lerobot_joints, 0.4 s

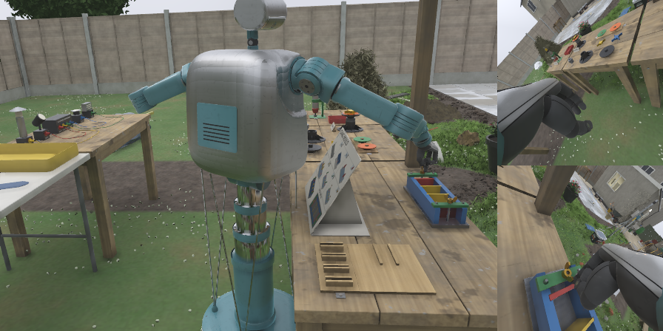R joints 34 61 -44 84 37 -48 49, 518 -476 97, 1 0 -100, 93 -36 1, 0, tips 21 44 80, 17 46 124, 6 44 74. L joints -47 53 62 131 71 -71 7, 302 479 269, -1 1 -100, -100 0 1, 24, tips 15 -27 124, 21 -66 125, 4 -66 125. Torso joints 369. Base. Camera -1071 -901 655, 72 61 -32, 63 -77 -4
{"right_j1.pos": 33.6, "right_j2.pos": 60.6, "right_j3.pos": -43.9, "right_j4.pos": 83.6, "right_j5.pos": 37.4, "right_j6.pos": -48.4, "right_j7.pos": 48.6, "right_grip.pos": 0, "right_thumb_x.pos": 21.0, "right_thumb_y.pos": 43.6, "right_thumb_z.pos": 80.4, "right_index_x.pos": 17.5, "right_index_y.pos": 46.2, "right_index_z.pos": 123.9, "right_middle_x.pos": 5.9, "right_middle_y.pos": 43.6, "right_middle_z.pos": 74.1, "left_j1.pos": -47.3, "left_j2.pos": 52.6, "left_j3.pos": 62.2, "left_j4.pos": 130.6, "left_j5.pos": 70.8, "left_j6.pos": -70.6, "left_j7.pos": 6.7, "left_grip.pos": 25, "left_thumb_x.pos": 14.9, "left_thumb_y.pos": -26.9, "left_thumb_z.pos": 123.9, "left_index_x.pos": 21.0, "left_index_y.pos": -66.2, "left_index_z.pos": 125.3, "left_middle_x.pos": 4.1, "left_middle_y.pos": -66.3, "left_middle_z.pos": 125.1, "t1.pos": 369.2, "forward.pos": 0.0, "left.pos": 0.0, "turn_left.pos": 0.0}

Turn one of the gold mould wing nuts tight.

{"right_j1.pos": 34.4, "right_j2.pos": 57.4, "right_j3.pos": -44.1, "right_j4.pos": 86.4, "right_j5.pos": 33.3, "right_j6.pos": -53.1, "right_j7.pos": 52.1, "right_grip.pos": 0, "right_thumb_x.pos": 20.6, "right_thumb_y.pos": 44.4, "right_thumb_z.pos": 80.8, "right_index_x.pos": 16.5, "right_index_y.pos": 49.2, "right_index_z.pos": 123.9, "right_middle_x.pos": 5.9, "right_middle_y.pos": 43.1, "right_middle_z.pos": 74.0, "left_j1.pos": -47.3, "left_j2.pos": 52.6, "left_j3.pos": 62.1, "left_j4.pos": 130.5, "left_j5.pos": 70.8, "left_j6.pos": -70.6, "left_j7.pos": 6.8, "left_grip.pos": 26, "left_thumb_x.pos": 14.7, "left_thumb_y.pos": -26.8, "left_thumb_z.pos": 123.9, "left_index_x.pos": 21.0, "left_index_y.pos": -66.0, "left_index_z.pos": 125.2, "left_middle_x.pos": 4.0, "left_middle_y.pos": -66.2, "left_middle_z.pos": 125.2, "t1.pos": 369.1, "forward.pos": -0.1, "left.pos": 0.2, "turn_left.pos": 0.0}
